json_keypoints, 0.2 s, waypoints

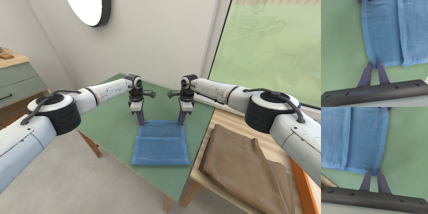R 608 -118 15, -4 5 -100, 100 0 -4, 20. L 608 110 15, -5 -5 -100, -100 0 5, 21. Base. Head 0 41. Camera 153 0 530, 75 0 -66, 0 -100 0
{"right": {"points": [613.4, -124.0, 134.5, 588.1, -118.0, 15.7, 628.2, -118.1, 13.9]}, "left": {"points": [613.4, 115.8, 134.4, 587.4, 109.8, 15.6, 628.1, 109.9, 13.7]}, "base": [0.0, 0.0, 0.000], "head": [0.001, 0.720]}

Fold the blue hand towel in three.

{"right": {"points": [611.2, -124.0, 132.1, 587.3, -118.0, 13.2, 624.4, -118.1, 11.5]}, "left": {"points": [611.3, 115.9, 130.4, 587.0, 109.8, 11.6, 623.7, 109.8, 9.8]}}
